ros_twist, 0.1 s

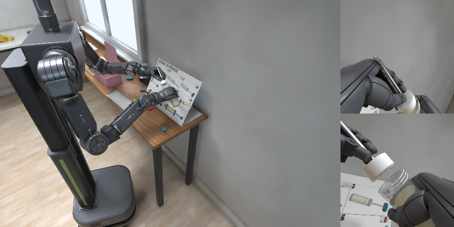R 546 -43 1102, 59 52 -61, 77 -14 63, 0, tips 13 30 102, 18 47 103, 4 35 98, -10 41 100, -23 56 91. L 496 7 1173, 28 -92 -28, -93 -19 -32, 0, tips 12 -33 104, 20 -44 104, 5 -45 106, -9 -36 47, -18 -35 43. Base. Camera 283 -918 1725, 21 74 -64, 96 -27 0

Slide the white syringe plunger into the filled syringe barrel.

right_twist: {linear: {x: 0.000, y: 0.000, z: 0.000}, angular: {x: 0.00, y: 0.00, z: 0.00}}
right_gripper: {position: 0.000}
right_thumb: {thumb_x: 0.000, thumb_y: 0.000, thumb_z: 0.000}
right_index: {index_x: 0.000, index_y: 0.000, index_z: 0.000}
right_middle: {middle_x: 0.000, middle_y: 0.000, middle_z: 0.000}
right_ring: {ring_x: 0.000, ring_y: 0.000, ring_z: 0.000}
right_little: {little_x: 0.000, little_y: 0.000, little_z: 0.000}
left_twist: {linear: {x: -0.002, y: -0.012, z: -0.002}, angular: {x: 0.01, y: -0.24, z: 0.35}}
left_gripper: {position: 0.000}
left_thumb: {thumb_x: 0.000, thumb_y: 0.000, thumb_z: 0.000}
left_index: {index_x: 0.000, index_y: 0.000, index_z: 0.000}
left_middle: {middle_x: 0.000, middle_y: 0.000, middle_z: 0.000}
left_ring: {ring_x: 0.000, ring_y: 0.000, ring_z: 0.000}
left_little: {little_x: 0.000, little_y: 0.000, little_z: 0.000}
cmd_vel: {linear: {x: 0.000, y: 0.000}, angular: {z: 0.00}}
